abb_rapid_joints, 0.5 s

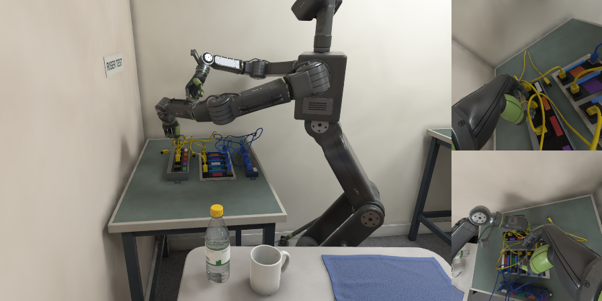R joints 83 25 -71 68 105 -72 55, 557 -4 291, -52 66 -54, 82 21 -54, 28, tips 15 26 124, 24 68 126, 6 69 126, -10 40 66, -21 39 59. L joints 70 20 -71 47 100 -64 -48, 614 102 95, -12 -4 -99, -42 91 1, 17, tips 15 -25 124, 15 -69 125, 6 -44 74, -10 -41 65, -21 -39 59. Torso joints 457. Base. Camera 13 1293 553, 28 -89 -35, -95 -30 -1
T_ROB_R: MoveAbsJ [83.2,25.0,-70.7,68.0,105.5,-72.4,54.9], vmax, fine, tool0;
T_ROB_R: g_MoveTo 28.0;
T_ROB_R: Set_thumb [15.2,25.5,124.3];
T_ROB_R: Set_index [23.8,68.4,125.5];
T_ROB_R: Set_middle [5.9,68.7,125.6];
T_ROB_R: Set_ring [-9.7,40.3,66.0];
T_ROB_R: Set_little [-21.1,39.5,59.1];
T_ROB_L: MoveAbsJ [70.4,20.5,-71.2,46.5,100.1,-63.9,-47.7], vmax, fine, tool0;
T_ROB_L: g_MoveTo 16.6;
T_ROB_L: Set_thumb [15.0,-24.8,123.9];
T_ROB_L: Set_index [15.2,-68.8,124.8];
T_ROB_L: Set_middle [5.9,-44.0,73.9];
T_ROB_L: Set_ring [-9.8,-40.9,65.1];
T_ROB_L: Set_little [-21.3,-39.5,58.8];
Set_torso [456.9];
Set_base [0.0,0.0,0.0];

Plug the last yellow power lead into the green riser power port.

T_ROB_R: Set_thumb [15.0,25.7,124.3];
T_ROB_R: Set_index [23.8,69.0,125.6];
T_ROB_R: Set_middle [5.9,68.8,125.6];
T_ROB_R: Set_ring [-9.8,40.3,66.2];
T_ROB_R: Set_little [-21.6,39.5,58.4];
T_ROB_L: MoveAbsJ [79.1,21.4,-71.5,45.6,102.8,-70.9,-44.4], vmax, fine, tool0;
T_ROB_L: Set_thumb [15.0,-24.9,123.9];
T_ROB_L: Set_index [14.8,-69.0,124.8];
T_ROB_L: Set_middle [5.7,-44.2,74.1];
T_ROB_L: Set_ring [-9.8,-40.5,65.4];
T_ROB_L: Set_little [-21.5,-39.5,58.6];
